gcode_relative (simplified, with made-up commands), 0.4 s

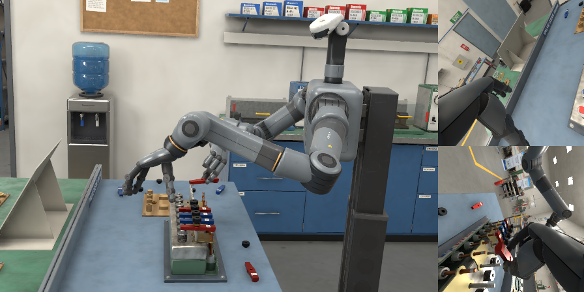R 449 176 214, 50 36 -79, -35 92 20, 6, tips 16 31 123, 25 62 125, 6 45 64, -14 43 56. L 542 540 269, 5 16 -99, -96 26 -1, 96, tips 17 13 122, 29 -106 123, 6 -107 125, -18 -107 121. Base. Camera 222 1826 719, 11 -97 -23, -99 -13 5

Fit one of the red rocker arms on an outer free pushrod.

T1 G91 G1 X16.5 Y59.3 Z5.5 A-0.2 B0.2 C-13.9 S0.0
